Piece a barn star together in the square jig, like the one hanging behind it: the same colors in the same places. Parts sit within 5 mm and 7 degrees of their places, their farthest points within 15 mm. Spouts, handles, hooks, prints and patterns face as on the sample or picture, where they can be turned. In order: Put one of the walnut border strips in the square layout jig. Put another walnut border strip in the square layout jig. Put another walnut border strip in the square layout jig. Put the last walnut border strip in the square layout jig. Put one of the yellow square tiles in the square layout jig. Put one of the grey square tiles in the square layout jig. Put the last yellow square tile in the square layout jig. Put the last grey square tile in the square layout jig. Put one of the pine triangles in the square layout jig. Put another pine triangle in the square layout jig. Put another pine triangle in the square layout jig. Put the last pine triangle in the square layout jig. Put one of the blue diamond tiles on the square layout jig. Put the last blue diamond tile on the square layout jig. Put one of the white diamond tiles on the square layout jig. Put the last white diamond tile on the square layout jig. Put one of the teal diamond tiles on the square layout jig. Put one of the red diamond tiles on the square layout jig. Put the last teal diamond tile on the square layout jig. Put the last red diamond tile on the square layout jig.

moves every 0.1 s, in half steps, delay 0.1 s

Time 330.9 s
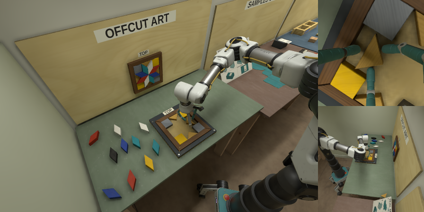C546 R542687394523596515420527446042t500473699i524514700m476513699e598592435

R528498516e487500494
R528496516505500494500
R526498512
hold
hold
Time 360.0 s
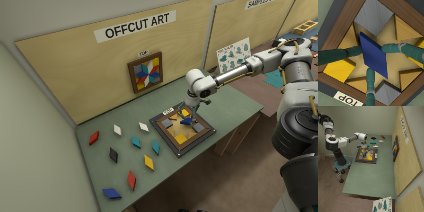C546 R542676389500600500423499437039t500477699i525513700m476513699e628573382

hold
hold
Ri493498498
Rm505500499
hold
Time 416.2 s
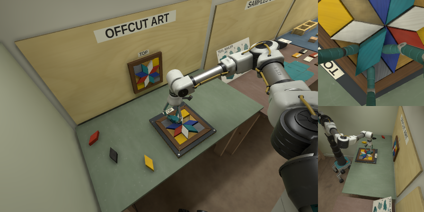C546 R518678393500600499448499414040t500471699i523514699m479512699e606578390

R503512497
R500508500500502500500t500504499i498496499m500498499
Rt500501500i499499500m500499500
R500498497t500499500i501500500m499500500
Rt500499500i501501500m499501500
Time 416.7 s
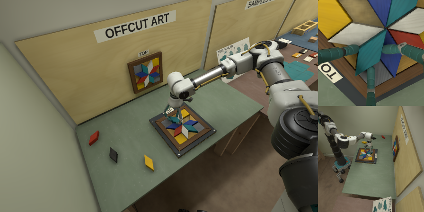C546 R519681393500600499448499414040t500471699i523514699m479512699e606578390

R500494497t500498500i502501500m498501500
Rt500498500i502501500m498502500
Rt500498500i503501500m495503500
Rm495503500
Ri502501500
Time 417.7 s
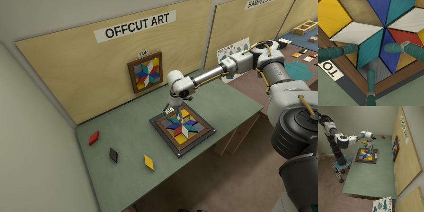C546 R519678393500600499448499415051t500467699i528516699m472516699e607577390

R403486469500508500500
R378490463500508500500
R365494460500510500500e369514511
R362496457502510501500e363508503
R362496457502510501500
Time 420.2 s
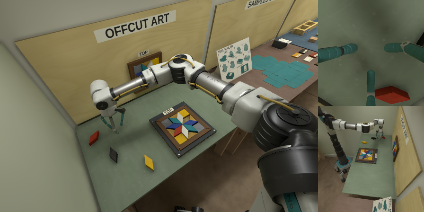C546 R431676377500600500434500425052t500467699i528516699m472516699e524584382

hold
hold
hold
R498496493500500500500
hold
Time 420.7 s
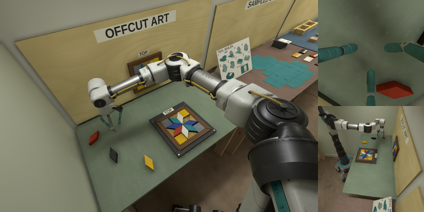C546 R429675378500600500434500425052t500467699i528516699m472516699e520583385

hold
hold
hold
hold
R503498497
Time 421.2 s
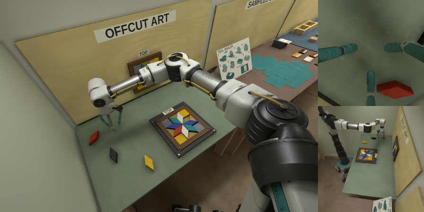C546 R429676379500600500434500425052t500467699i528516699m472516699e520584385

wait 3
R503496497
hold
R503494497e500508500
Re499514502
Re500522503
Re502526504
Re503528505
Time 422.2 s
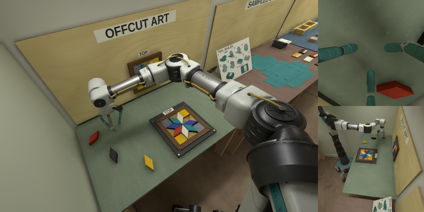C546 R429676378500600500434500425052t500467699i528516699m472516699e520586386

Re500532506
R501494498e502534507
Re502538507
Re502540507
Re500538506
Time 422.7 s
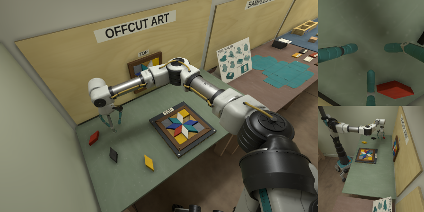C546 R429675379500600500434500425052t500467699i528516699m472516699e521591387

Re500536506
R503498497e498534506
Re498534506
Re498532506
R501498498
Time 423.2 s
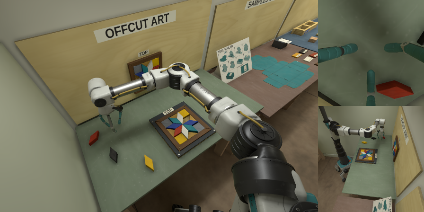C546 R429676378500600500434500425052t500467699i528516699m472516699e521599389

Re496522502
R501498496e494518500
Re497512500
hold
hold
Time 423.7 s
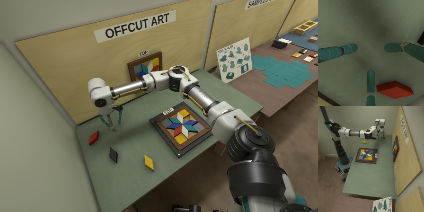C546 R429676378500600500434500425052t500467699i528516699m472516699e521602389

hold
hold
R500500497
R490500494
R475500489500502500500
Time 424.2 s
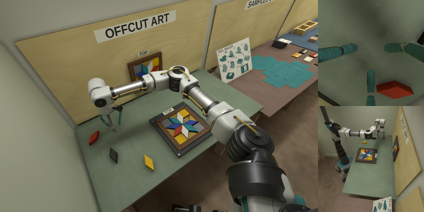C546 R429676378500600500434500425052t500467699i528516699m472516699e521602389

R445500481500504500500
R419498475500506500500
R398498468500508500500
R391500464502508501500
R391508464502508501500
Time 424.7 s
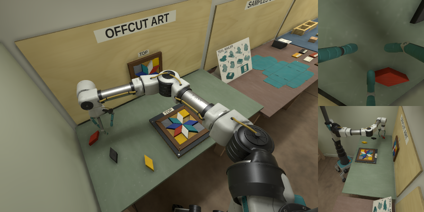C546 R415676374500600499431500428052t500467699i528516699m472516699e510602382

R397516466502508501500
R419518472
R442516479502504501500
R471508488
R488504495
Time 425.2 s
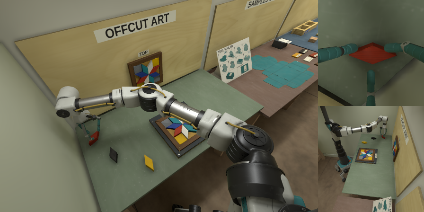C546 R397679369501600499428500431052t500467699i528516699m472516699e491605363

hold
hold
hold
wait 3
R505496497
hold
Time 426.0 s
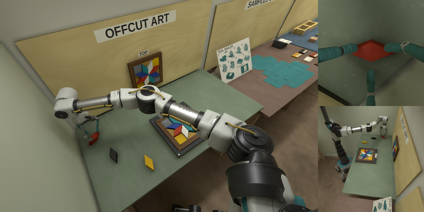C546 R396680369500600500428500431052t500467699i528516699m472516699e489605360

hold
hold
hold
R504508495e494502492
R504520495
R502532494
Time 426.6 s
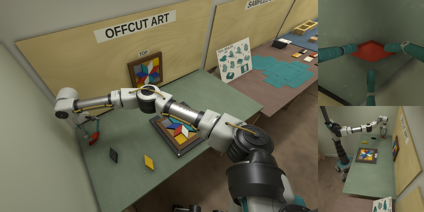C546 R397680369500600500428500431052t500467699i528516699m472516699e489605361

R501536496t500503500i498499500m502499500
R503532497t500505500i496498500m504498500
R503522497t500505500m504498500
Rt500505500i496497500m504498500
Rt500501500i499500500m501500500
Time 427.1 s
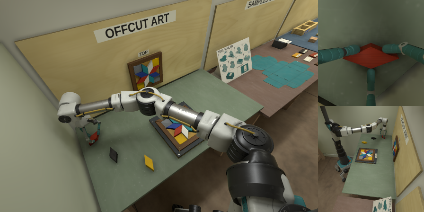C546 R396687369500600500428500431044t500472700i525514699m475515699e489608360

Rt500504499i494497499m506496499
Rm507496498
Rt500505499i494498499m508495498
Rt500504499
Rm507496498
R504494498
R504482498i494499498
R505466497
R515450497500502500500
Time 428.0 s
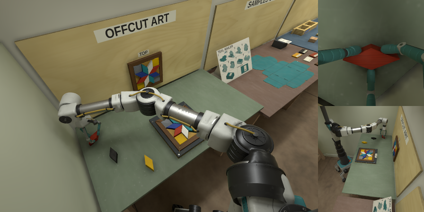C546 R397687369500600500428500431041t500474699i523513699m475515699e489608360

R531440501i494500499
R562430508500504500500e553466567
R589426516500506500500e583464590
R618442520500508500500e605468604
R635462522498508499500
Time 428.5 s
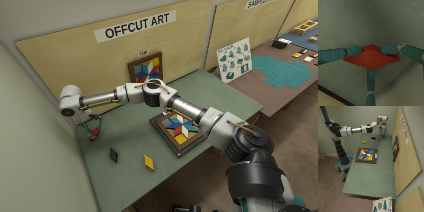C546 R406674371500600500426500432041t500475699i522513699m474515699e502601375

R642482522498508499500
R643492524498508499500
R643496524500508497500
R646496524500508497500
R646498524500508497500e630504555
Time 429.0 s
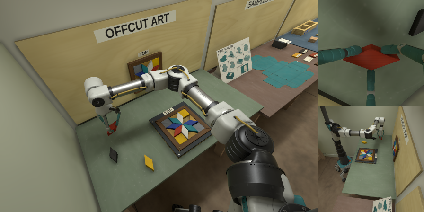C546 R431671376499600500423500436041t500475699i522513699m474515699e523601390

R646498524498510499500
R645496522498510499500
R645496522498510499500
R643496524498508499500
R643498524500508500500
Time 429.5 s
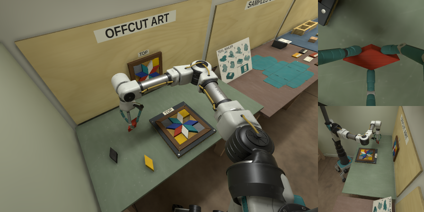C546 R460671381500600500419500441041t500475699i522513699m474515699e550602400

R643498524501508498500
R643498524500508497500
R643496524500508497500
R643498524498508499500
R645498522500508500500
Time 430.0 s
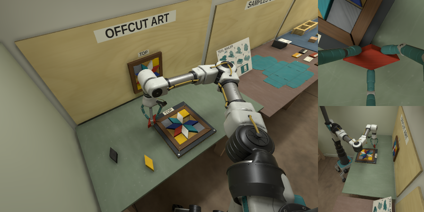C546 R489671387500600500416500446041t500475699i522513699m474515699e580605401

R645496522501510498500e647518458
R643496524500510497500e640524449
R643500524500510497500
R642508525498508499500
R638516521500508500500e626520422
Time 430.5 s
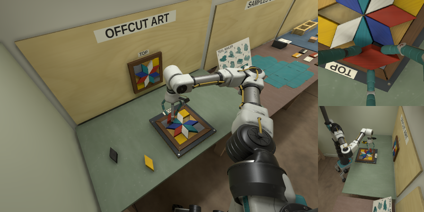C546 R517671392500600500412500452041t500475699i522513699m474515699e609609393

R612518518500506500500e603516430
R580516511501504498500e571512448
R543510505
R520504501
hold
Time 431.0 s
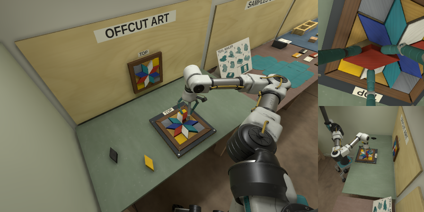C546 R538675396500600500411500455041t500475699i522513699m474515699e629612380

hold
hold
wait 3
R497498497
R496498499
hold
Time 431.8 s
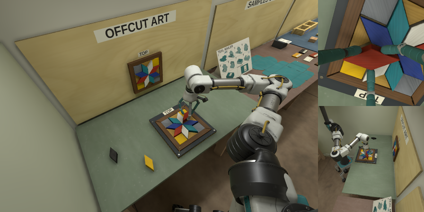C546 R539675397500600500411500455041t500475699i522513699m474515699e629612380

hold
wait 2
R504502501
R506508505
R506512505
R502514501
